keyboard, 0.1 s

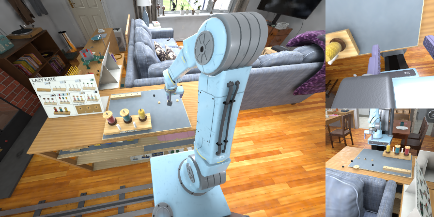R 41 508 488, -3 98 19, 99 0 15, 72. Base. Head -10 52. Camera 716, 0 79 62, 100 0 0

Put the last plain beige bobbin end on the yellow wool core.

> a1 f9 w20 k1 q1
